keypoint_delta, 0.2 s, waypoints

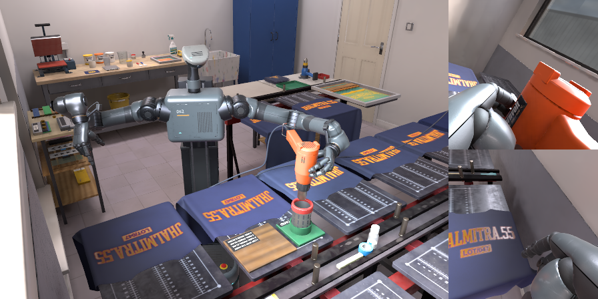R -551 625 1270, 33 92 23, -19 31 -93, 71, tips 17 -13 122, 29 105 124, 6 44 75, -13 40 67. L 300 633 1131, -92 31 -23, -21 8 97, 74, tips 18 -5 124, 28 -100 126, 6 -92 125, -14 -43 56. Base. Camera 937, -1 44 90, 100 2 0

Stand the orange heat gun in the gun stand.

R500500501500498503499501495t500500500i500500500m500501500r500500500 L501527500504499487497502515t509451488i503514503m497525496r500500500 B500500500
